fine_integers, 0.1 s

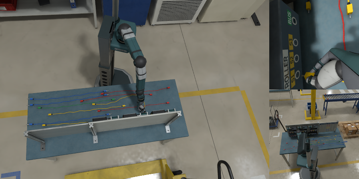R 404 -535 954, 75 -58 -32, -45 -9 -89, 0, tips 16 37 124, 16 59 125, 7 45 63. Base. Camera 200 -1088 2802, 3 38 -92, 98 19 11
40374,-53472,95369,-13649,18717,-16075,0,1551,3663,12373,1574,5854,12529,677,4471,6292,0,0,0

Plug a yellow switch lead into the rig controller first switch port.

40353,-53610,95319,-13642,18717,-16054,0,2000,6313,11223,2124,3204,11279,673,4478,6292,8,0,-2
